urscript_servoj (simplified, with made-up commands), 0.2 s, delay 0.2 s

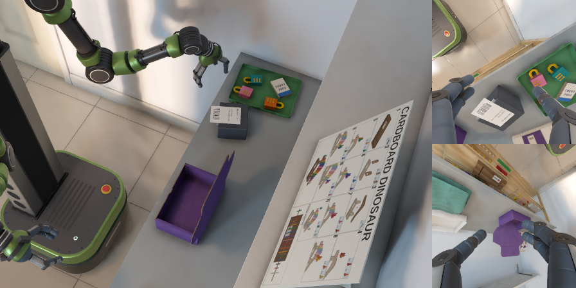R joints 54 -10 137 40 -83 -160, 403 -376 1023, 50 50 -71, -71 70 0, 59, tips 0 -39 145, 12 38 147, -12 38 146. L joints 27 10 107 -14 -76 -154, 527 469 922, 10 -1 -99, 60 80 6, 99, tips 0 59 146, 12 -58 147, -12 -58 147. Torso joints 638. Base. Camera 998 -696 2471, -18 49 -85, 91 40 4
right: servoj([0.9361, -0.1690, 2.3878, 0.6974, -1.4534, -2.7955])
right: rq_move(135)
right: set_thumb([0.000, -0.039, 0.145])
right: set_index([0.012, 0.038, 0.147])
right: set_middle([-0.012, 0.038, 0.146])
left: servoj([0.4698, 0.1814, 1.8631, -0.2506, -1.3246, -2.6899])
left: rq_move(54)
left: set_thumb([0.000, 0.059, 0.146])
left: set_index([0.012, -0.058, 0.147])
left: set_middle([-0.012, -0.058, 0.147])
set_torso([0.638])
set_base([0.000, 0.000, 0.0000])

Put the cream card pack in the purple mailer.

right: servoj([0.9243, -0.1691, 2.3892, 0.6874, -1.4493, -2.7890])
right: rq_move(134)
right: set_middle([-0.012, 0.039, 0.147])
left: servoj([0.4721, 0.1871, 1.8502, -0.2480, -1.3202, -2.6892])
set_base([0.047, 0.033, -0.0021])
